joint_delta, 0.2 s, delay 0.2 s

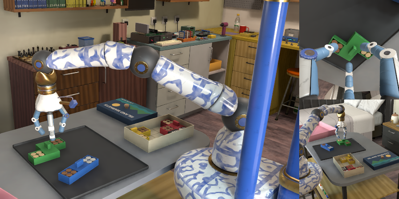R joints -39 58 -12 44 7 80 -58, 573 347 948, 0 -5 -100, 1 100 -5, 56, tips 0 -35 147, 31 18 147, -32 18 147. Torso joints 518. Base. Camera -387 919 1468, 63 -70 -34, -73 -68 5

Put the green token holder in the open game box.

R501575499385513538571501t500500500i500500500m499500500 B500500500
